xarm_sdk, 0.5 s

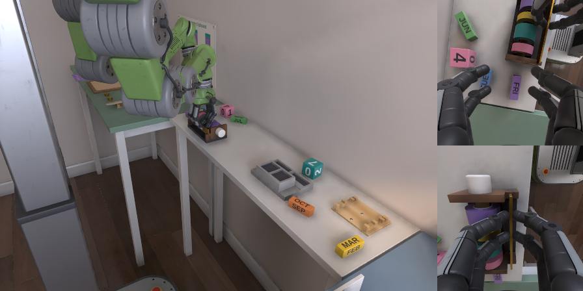R 433 234 57, -1 2 -100, -100 -2 0, 2, tips 18 -8 147, 18 11 147, -18 10 147, -18 -8 146. L 493 383 125, 6 -34 -94, -99 -17 0, 60, tips 18 38 146, 18 -38 147, -18 -38 147, -18 38 147. Base. Camera -67 -750 586, 44 75 -49, 87 -50 1
right.set_servo_cartesian([433.3, 233.6, 57.5, 179.7, 0.9, -88.8])
right.set_gripper_position(15)
right.move_thumb(18.2, -7.6, 146.9)
right.move_index(18.4, 10.7, 147.0)
right.move_middle(-18.4, 10.3, 146.8)
right.move_ring(-18.4, -7.5, 146.2)
left.set_servo_cartesian([493.1, 383.1, 125.2, 179.9, -20.0, -80.2])
left.set_gripper_position(407)
left.move_thumb(18.1, 38.0, 146.3)
left.move_index(18.4, -38.4, 146.7)
left.move_middle(-18.4, -38.4, 146.5)
left.move_ring(-18.4, 38.1, 146.9)
base.move(0.0, 0.0, 0.0)

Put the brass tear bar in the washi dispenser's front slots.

right.set_servo_cartesian([433.8, 233.3, 76.8, 179.5, 0.8, -88.9])
right.set_gripper_position(219)
right.move_thumb(18.2, -25.3, 146.9)
right.move_index(18.4, 27.4, 146.8)
right.move_middle(-18.4, 27.1, 146.5)
right.move_ring(-18.4, -26.5, 146.2)
left.set_servo_cartesian([493.7, 383.1, 125.0, 179.9, -20.0, -80.2])
left.set_gripper_position(409)
left.move_thumb(18.1, 38.1, 146.3)
left.move_index(18.4, -38.7, 146.7)
left.move_middle(-18.4, -38.3, 146.6)
left.move_ring(-18.4, 37.4, 146.2)
base.move(0.1, -0.1, 0.0)
